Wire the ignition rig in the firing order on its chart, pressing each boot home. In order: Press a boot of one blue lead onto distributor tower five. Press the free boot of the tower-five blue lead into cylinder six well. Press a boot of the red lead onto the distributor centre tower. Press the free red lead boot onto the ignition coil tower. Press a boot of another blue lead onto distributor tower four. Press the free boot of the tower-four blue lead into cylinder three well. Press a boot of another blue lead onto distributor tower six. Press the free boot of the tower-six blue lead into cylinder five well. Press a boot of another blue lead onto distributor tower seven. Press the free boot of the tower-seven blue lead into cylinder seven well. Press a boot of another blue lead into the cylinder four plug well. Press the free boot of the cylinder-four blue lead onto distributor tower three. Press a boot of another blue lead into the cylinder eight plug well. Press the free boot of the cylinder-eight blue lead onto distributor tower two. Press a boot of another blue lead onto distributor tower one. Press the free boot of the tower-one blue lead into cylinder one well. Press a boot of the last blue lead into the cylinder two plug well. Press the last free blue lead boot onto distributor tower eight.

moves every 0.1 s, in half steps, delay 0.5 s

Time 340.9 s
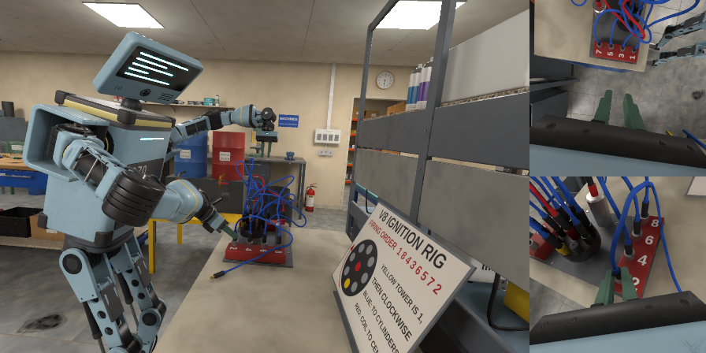C509 R475590478565568534547500412014e430533385 L502525582496597474401500516021e430480615

R500498500500500500510
R500498500500500500508
hold
hold
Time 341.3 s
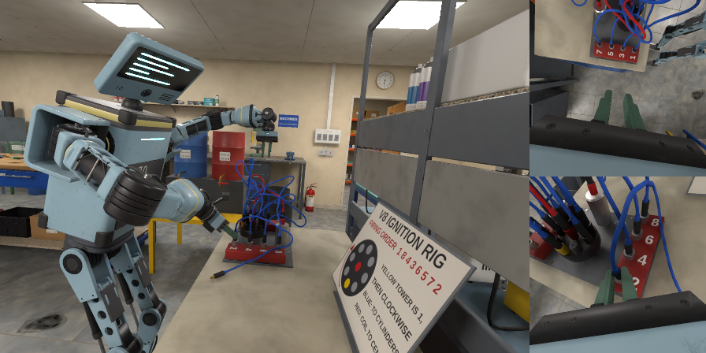C509 R475590478564569534547500412014e430533385 L503525582496597474401500516021e430480615

R497498497
R485484490
R469468479
R464464468497500505500
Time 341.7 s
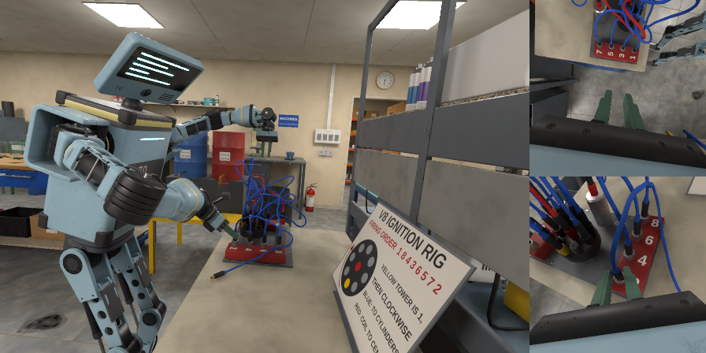C509 R475590478564569534547500412022e430532385 L502525582496597474401500516021e430480615

R469470463494500510500e485460469
R478480467491500519500
R486490473485500529500
R489494476484498533500
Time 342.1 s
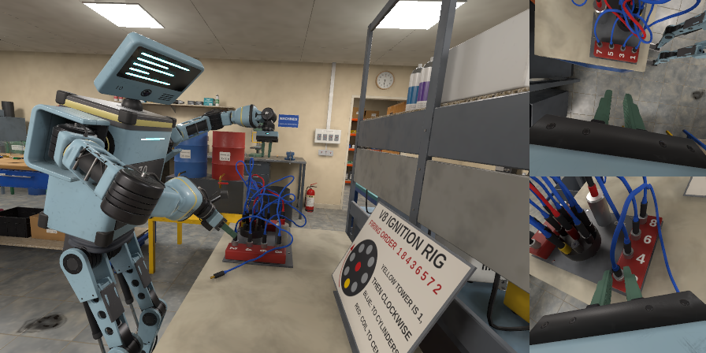C509 R473587476564569534547500412022e430532384 L503525582496597474401500516021e430480615

R492494477484498533500
R491494475482498534500
R491496475482498532500e514460515
R494498477484498531500e515466517
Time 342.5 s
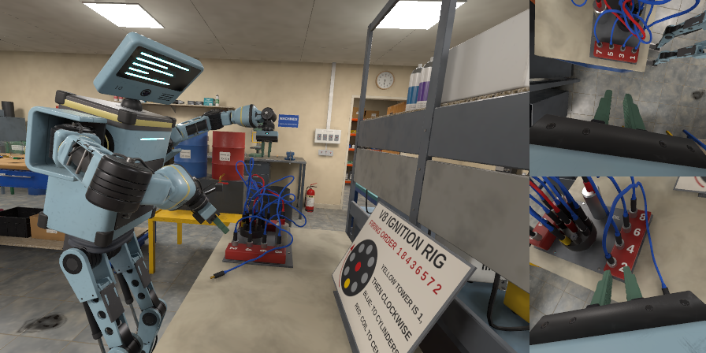C509 R467581469556578529547500412022e427524377 L502525582496597474401500516021e430480615

R494498477484498531500
R495502474484500531500
R499502473485500529500
R501508466485498529500
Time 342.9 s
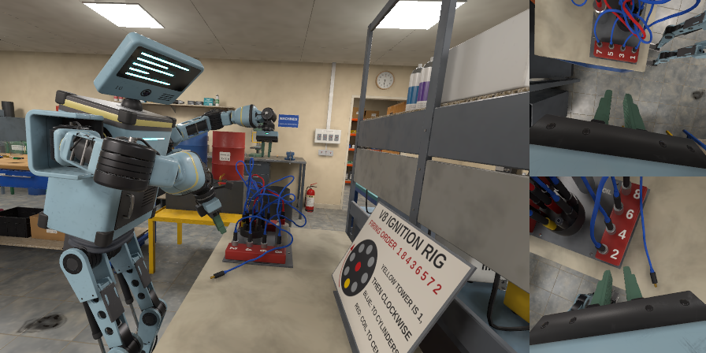C509 R465580463534592519548500412022e429514378 L502525582496597474401500516021e430480615

R502512464483498530500
R504514468483500530500
R508514475483500530500
R509514481483498530500
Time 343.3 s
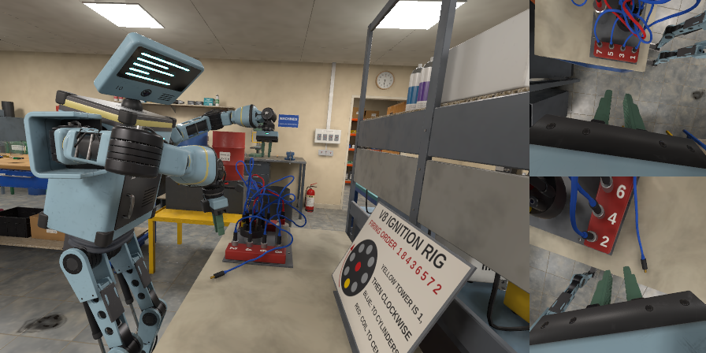C509 R464580457512599507549500413022e432509382 L503525582496597474401500516021e430480615

R508514483481498530500
R508514483481498530500
R510516485482498532500e526514557
R508518485481500530500e525518560
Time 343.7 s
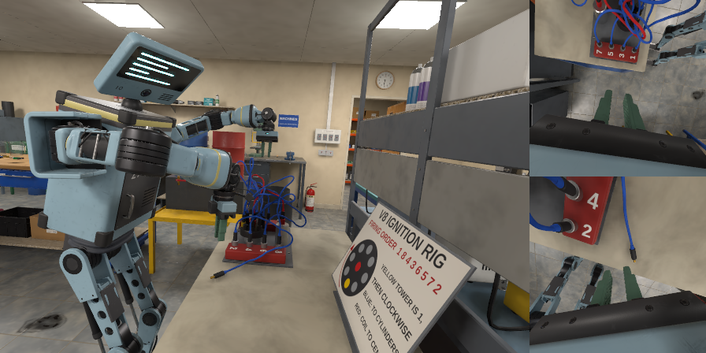C509 R465583450490599494550500413022e435509386 L503525582496597474401500516021e430480615

R509520487483500528500e522524556
R508532485487498522500e515532548
R508542483490498515500e509536539
R507548488494500508500e504534528
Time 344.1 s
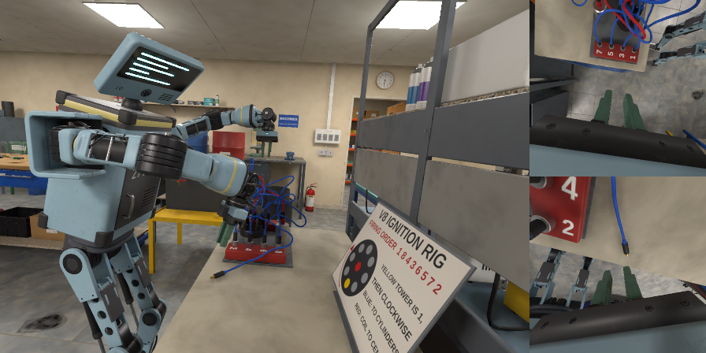C509 R467586446467592481551500414022e440512396 L503525582496597474401500516021e430480615

R502548493e501530518
R501528498
R500508500
hold
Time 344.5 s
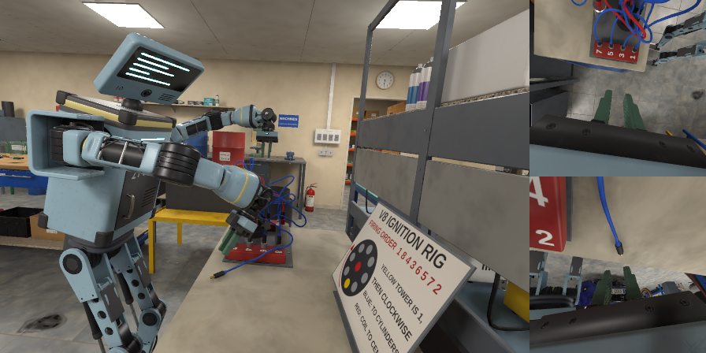C509 R469592443450582470552500414022e445517408 L503525582496597474401500516021e430480615

hold
R492518492500498500500
R483536484499498502500
R486540487
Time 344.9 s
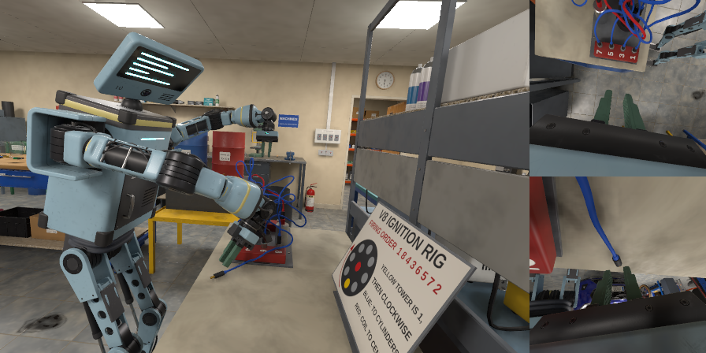C509 R470599442448580469552500414022e445523413 L503525582496597474401500516021e430480615

R496530495
R500516500
R500506500
hold
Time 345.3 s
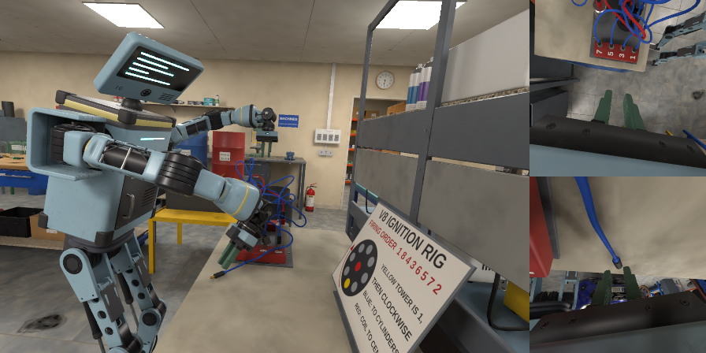C509 R468602441449580468553500415022e445524412 L503525582496597474401500516021e430480615

R500500500500500500479
hold
hold
hold
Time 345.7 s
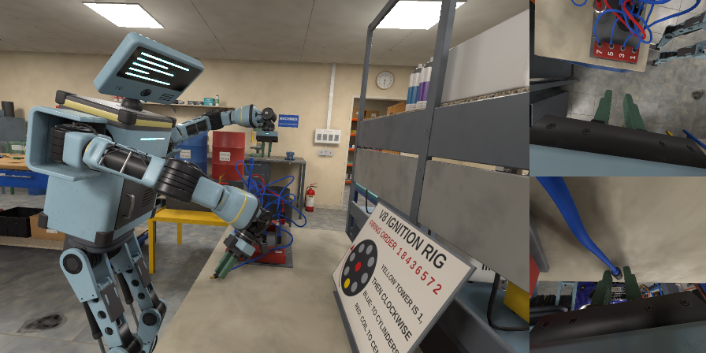C509 R467608440448579468553500415022e444528412 L503525582496597474401500516021e430480615

hold
hold
R500474500503500495500
R501446502507500488500
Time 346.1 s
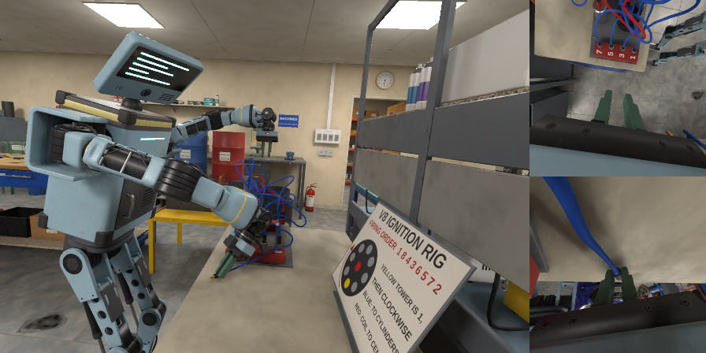C509 R467608440448579468553500415014e444528412 L503525582496597474401500516021e430480615

R500430506510500485500e492442450
R497430511510500485500e492442455
R497436513511500480500
R498446515514500477500
R498456515518500474500
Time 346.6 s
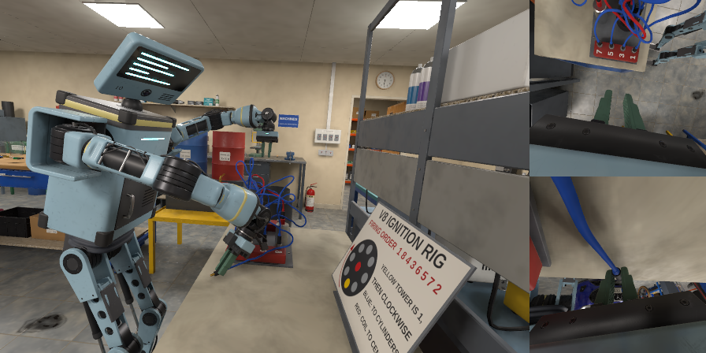C509 R467604440450581469553500415014e444526410 L503525582496597474401500516021e430480615

R498466515517500472500
R498470515517500472500
R498470515517500472500
R496472516517500472500
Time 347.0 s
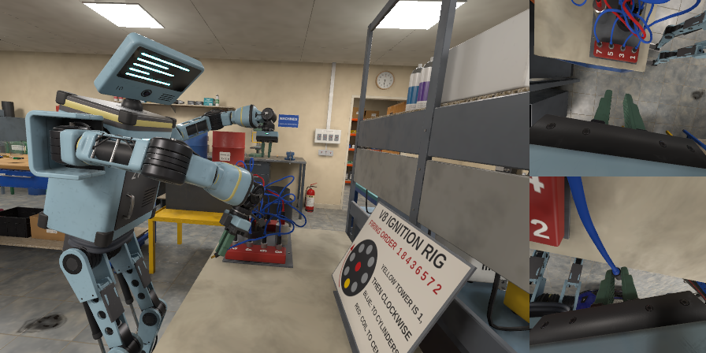C509 R467589442463590476553499415014e442514400 L503525582496597474401500516021e430480615

R498470517517500472500
R499472519517500472500e474482468
R498474521517500472500
R498474523517500472500
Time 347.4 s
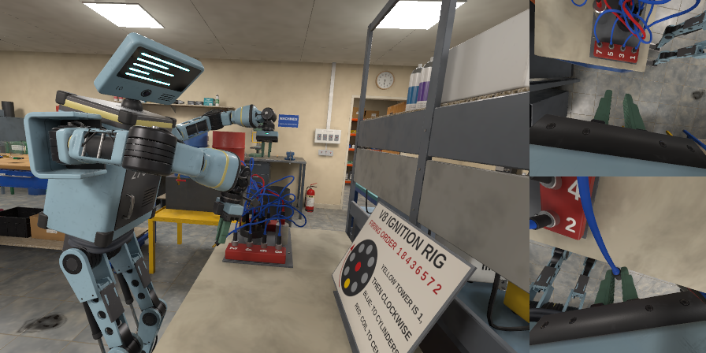C509 R466582446483598489553500415014e437508389 L503525582496597474401500516021e430480615

R501472527517500472500
R501466541515500473500
R501464556514500475500
R504470561516500475500
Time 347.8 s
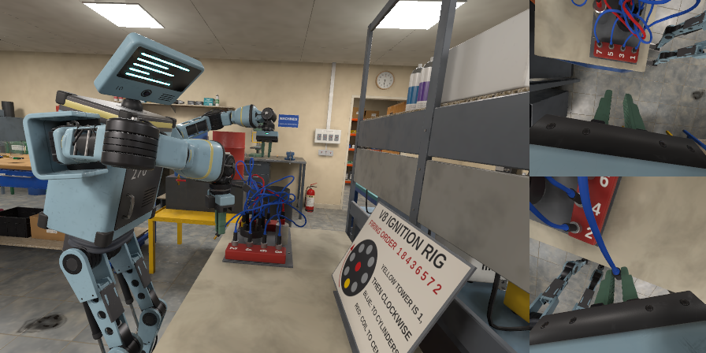C509 R466575450504600503553500415014e431505381 L503525582496597474401500516021e430480615

R506478559517498472500
R507484556517498472500
R508488558517498472500e516514520
R511492563517498472500e522520527
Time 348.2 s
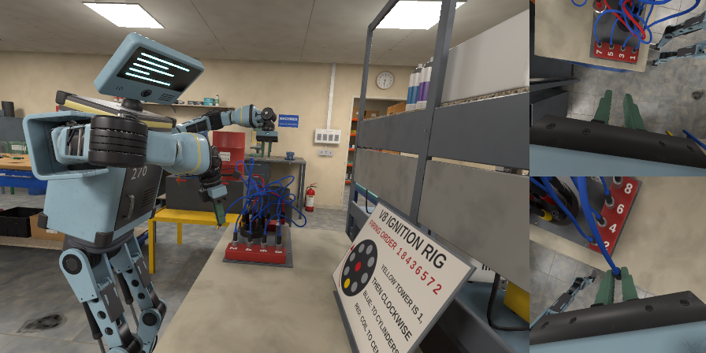C509 R465568457524596515553500415014e427503376 L502525582496597474401500516021e430480615

R517498568516500475500e529528538
R525508576511500480500e538534556
R533516582508500483500e540536568
R538528579506500486500e536540569
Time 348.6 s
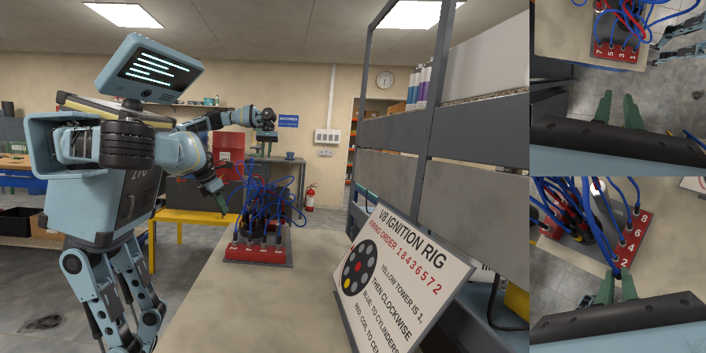C509 R466564471542586527554500416014e430505379 L502525582496597474401500516021e430480615

R540536570506500486500e528544563
R537538552
R532536535
R529538523
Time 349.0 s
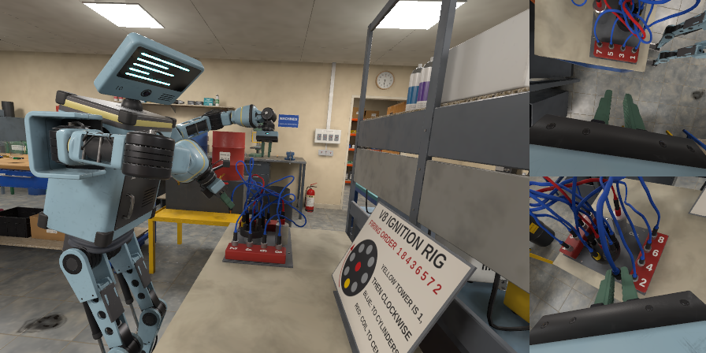C509 R471564487556575536554500416014e436510388 L502525582496597474401500516021e430480615

R525536516
R515520508
R505506503
hold
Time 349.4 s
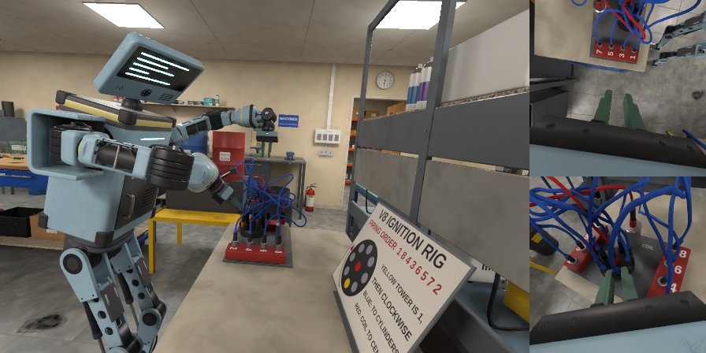C509 R480572501561569538554499416014e443520404 L503525582496597474401500516021e430480615

hold
hold
R500510500
R499518498
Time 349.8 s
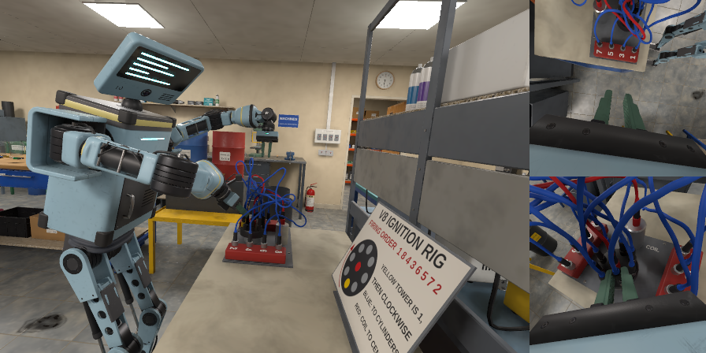C509 R483577504561569539554499416014e444524407 L503525582496597474401500516021e430480615

R499520498
R499520498e501508502
R500520500e501506502
R500520500
R500524500
